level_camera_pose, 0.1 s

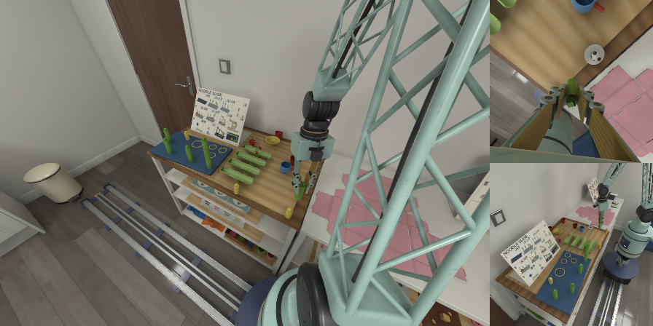R 238 547 433, 2 99 -17, 100 -1 9, 26. Base. Head -20 43. Camera 666, 0 68 73, 100 0 0
R560637358502599483600499509026 B500500500 E500500

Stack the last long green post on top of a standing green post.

R548630359502598483599500514021
